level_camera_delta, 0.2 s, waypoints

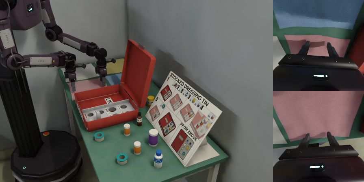R -428 838 1477, 0 100 -1, 34 -1 -94, 60. L -236 836 1544, -1 100 0, 33 1 -94, 60. Base. Camera 868, 0 51 86, 100 0 0

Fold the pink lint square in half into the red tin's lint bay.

R500510500500500500500 L500510500500500500500 B500500500
